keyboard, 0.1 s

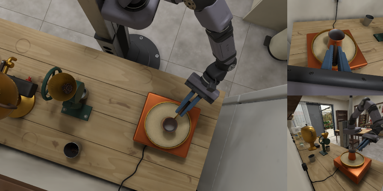R 154 929 17, -51 58 -64, -78 1 62, 13. Camera 1104, 0 100 9, 100 0 0

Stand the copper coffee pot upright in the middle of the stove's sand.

> z32
